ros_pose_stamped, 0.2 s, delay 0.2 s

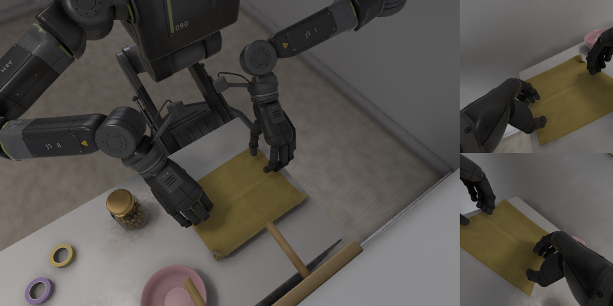R 458 -233 40, 1 15 -99, 98 17 4, 39, tips 15 20 124, 21 74 125, 4 73 125, -13 74 121, -28 76 109. L 458 -57 40, 8 -28 -96, -100 0 -8, 39, tips 15 -20 124, 21 -74 125, 4 -74 125, -13 -74 121, -28 -76 109. Camera 725 -306 660, -45 27 -85, 57 82 -3
right_pose: {position: {x: 0.4579, y: -0.2328, z: 0.0397}, orientation: {x: -0.640, y: -0.765, z: -0.059, w: 0.043}}
right_gripper: {position: 0.0385}
right_thumb: {thumb_x: 0.0153, thumb_y: 0.0200, thumb_z: 0.1242}
right_index: {index_x: 0.0208, index_y: 0.0738, index_z: 0.1252}
right_middle: {middle_x: 0.0040, middle_y: 0.0733, middle_z: 0.1248}
right_ring: {ring_x: -0.0125, ring_y: 0.0737, ring_z: 0.1215}
right_little: {little_x: -0.0279, little_y: 0.0761, little_z: 0.1091}
left_pose: {position: {x: 0.4578, y: -0.0573, z: 0.0405}, orientation: {x: 0.697, y: -0.702, z: 0.129, w: 0.072}}
left_gripper: {position: 0.0386}
left_thumb: {thumb_x: 0.0152, thumb_y: -0.0201, thumb_z: 0.1243}
left_index: {index_x: 0.0213, index_y: -0.0737, index_z: 0.1251}
left_middle: {middle_x: 0.0041, middle_y: -0.0737, middle_z: 0.1254}
left_ring: {ring_x: -0.0129, ring_y: -0.0743, ring_z: 0.1212}
left_little: {little_x: -0.0277, little_y: -0.0755, little_z: 0.1092}

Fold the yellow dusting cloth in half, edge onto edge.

right_pose: {position: {x: 0.4575, y: -0.2333, z: 0.0233}, orientation: {x: -0.640, y: -0.765, z: -0.059, w: 0.043}}
right_gripper: {position: 0.0389}
right_thumb: {thumb_x: 0.0153, thumb_y: 0.0201, thumb_z: 0.1242}
right_index: {index_x: 0.0213, index_y: 0.0734, index_z: 0.1246}
right_middle: {middle_x: 0.0039, middle_y: 0.0739, middle_z: 0.1246}
right_ring: {ring_x: -0.0130, ring_y: 0.0730, ring_z: 0.1220}
right_little: {little_x: -0.0278, little_y: 0.0761, little_z: 0.1090}
left_pose: {position: {x: 0.4564, y: -0.0570, z: 0.0235}, orientation: {x: 0.697, y: -0.702, z: 0.128, w: 0.072}}
left_thumb: {thumb_x: 0.0153, thumb_y: -0.0201, thumb_z: 0.1243}
left_index: {index_x: 0.0213, index_y: -0.0736, index_z: 0.1252}
left_middle: {middle_x: 0.0043, middle_y: -0.0736, middle_z: 0.1246}
left_little: {little_x: -0.0282, little_y: -0.0749, little_z: 0.1098}
